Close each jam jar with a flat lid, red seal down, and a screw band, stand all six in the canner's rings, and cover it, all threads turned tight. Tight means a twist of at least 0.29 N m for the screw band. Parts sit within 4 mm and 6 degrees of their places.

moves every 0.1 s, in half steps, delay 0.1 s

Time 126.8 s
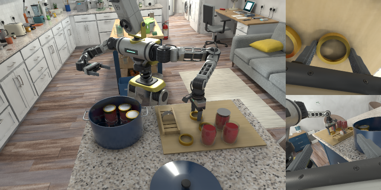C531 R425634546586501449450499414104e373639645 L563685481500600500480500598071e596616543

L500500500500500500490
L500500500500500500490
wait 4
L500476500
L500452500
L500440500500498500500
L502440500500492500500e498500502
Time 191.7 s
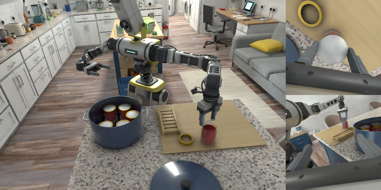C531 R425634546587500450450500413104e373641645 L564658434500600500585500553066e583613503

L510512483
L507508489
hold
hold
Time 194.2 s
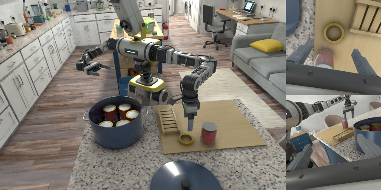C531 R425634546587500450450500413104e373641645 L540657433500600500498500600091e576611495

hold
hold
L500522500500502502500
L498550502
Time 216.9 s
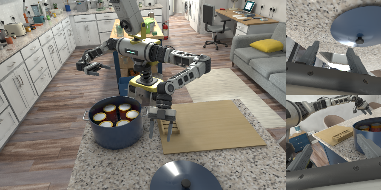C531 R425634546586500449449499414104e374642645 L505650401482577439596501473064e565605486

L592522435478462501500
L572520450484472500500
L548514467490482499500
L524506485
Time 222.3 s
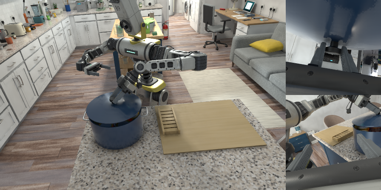C531 R425634546586500449449499414104e374642645 L449635458431565466544501410035e559599483

L500522498
L500516500500500500500
L500512502
L500512502
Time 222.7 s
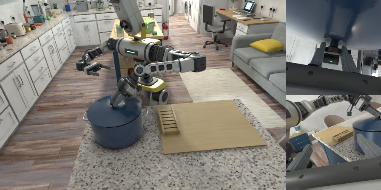C531 R425634546586500449449499414104e374642645 L449640458432565467544500410035e558600482

hold
L500504500
hold
hold
L500498500
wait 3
L498500500500500500529
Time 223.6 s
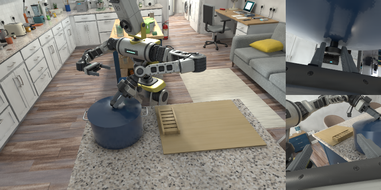C531 R425634546586500449449499414104e374642645 L449642458432565467544501410035e558601482

hold
L500504500
hold
hold
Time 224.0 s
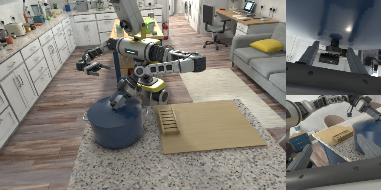C531 R425634546586500449449499414104e374642645 L449641458432565467544500410064e558601482

hold
L515482506
L530460514
L543434523
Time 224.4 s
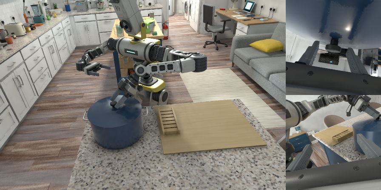C531 R425634546586500449449499414104e374642645 L450640458432566467544501410064e560601483

L548420524
L539428519
L524448513
L511472505
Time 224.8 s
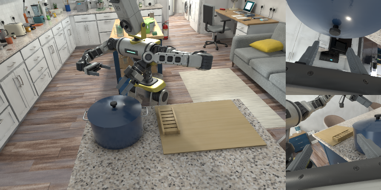C531 R425634546586500449449499414104e374642645 L460624463432565467544500410064e568602488

hold
hold
L500500500
hold
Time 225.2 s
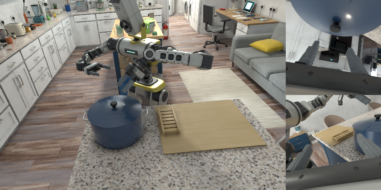C531 R425634546586500449449499414104e374642645 L461622464432565467544501410064e568602489

hold
hold
hold
hold
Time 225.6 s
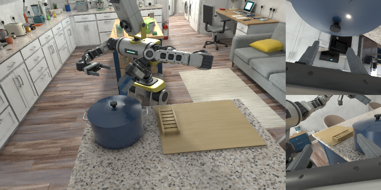C531 R425634546586500449449499414104e374642645 L461622464432565467544501410064e568602489

hold
hold
hold
hold
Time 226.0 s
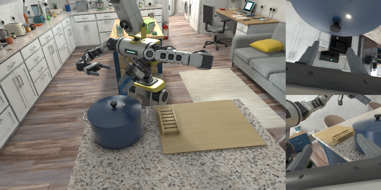C531 R425634546586500449449499414104e374642645 L461622464432565467544501410064e568602489

done
